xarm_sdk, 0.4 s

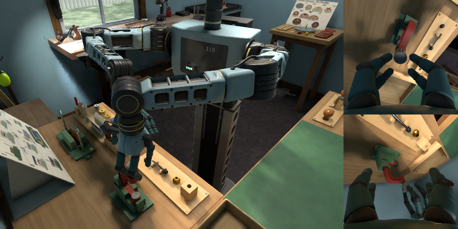R 478 -36 193, 37 52 -77, -44 83 35, 112, tips 19 -66 131, 19 66 131, -19 66 131, -19 -66 131. L 574 62 197, 0 0 -100, -98 -21 0, 33, tips 18 25 131, 19 -25 131, -19 -24 131, -19 24 131. Base. Camera 858 373 657, -67 -47 -57, -57 82 0
right.set_servo_cartesian([478.5, -35.5, 193.4, 155.4, 32.3, -165.7])
right.set_gripper_position(850)
right.move_thumb(18.6, -66.0, 131.1)
right.move_index(18.6, 66.0, 131.1)
right.move_middle(-18.6, 66.0, 131.1)
right.move_ring(-18.6, -65.9, 131.1)
left.set_servo_cartesian([574.3, 61.6, 197.4, 180.0, 0.1, -78.1])
left.set_gripper_position(253)
left.move_thumb(18.3, 24.8, 130.8)
left.move_index(18.6, -24.7, 131.4)
left.move_middle(-18.6, -24.1, 131.2)
left.move_ring(-18.6, 24.1, 130.7)
base.move(0.0, 0.0, 0.0)

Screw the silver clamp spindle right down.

right.set_servo_cartesian([478.5, -35.7, 193.5, 155.5, 32.3, -165.6])
right.move_thumb(18.6, -65.8, 131.2)
right.move_index(18.6, 65.7, 131.2)
right.move_middle(-18.6, 65.7, 131.2)
right.move_ring(-18.6, -65.7, 131.2)
left.set_servo_cartesian([559.6, 49.0, 196.6, 180.1, 0.3, -16.1])
left.set_gripper_position(252)
left.move_index(18.6, -24.4, 131.4)
left.move_middle(-18.6, -24.0, 131.3)
left.move_ring(-18.6, 23.8, 130.8)
base.move(-0.1, -0.1, 0.0)
